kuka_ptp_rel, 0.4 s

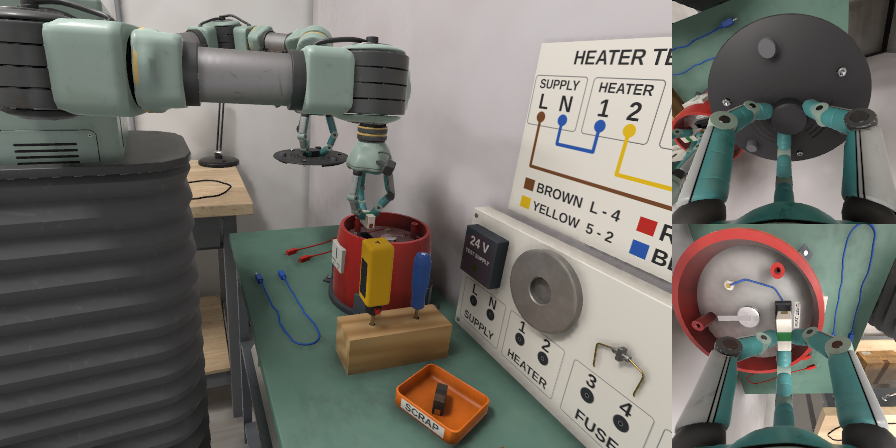R joints 90 15 -95 81 -121 102 69, 547 -44 201, -1 0 -100, -82 58 0, 14, tips 0 -15 146, 14 8 146, -11 6 146. L joints 104 37 -101 99 -112 104 128, 511 191 287, 0 0 -100, -18 98 0, 36, tips 0 32 145, 19 -11 146, -21 -12 145. Torso joints 464. Base. Camera 149 -770 481, 39 85 -35, 92 -40 5

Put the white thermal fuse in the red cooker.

R: PTP_REL {A1 -0.88, A2 -0.16, A3 -0.18, A4 -0.17, A5 -0.57, A6 -0.82, A7 0.42}
R: GRIP(0.0)
R: SET_thumb({thumb_x 1.0, thumb_y -0.7, thumb_z 0.8})
R: SET_index({index_x 1.8, index_y 0.9, index_z 1.6})
R: SET_middle({middle_x -4.1, middle_y 1.1, middle_z 1.7})
L: PTP_REL {A1 -0.03, A2 0.03, A3 -0.02, A4 -0.10, A5 0.01, A6 -0.02, A7 -0.11}
L: GRIP(21.5)
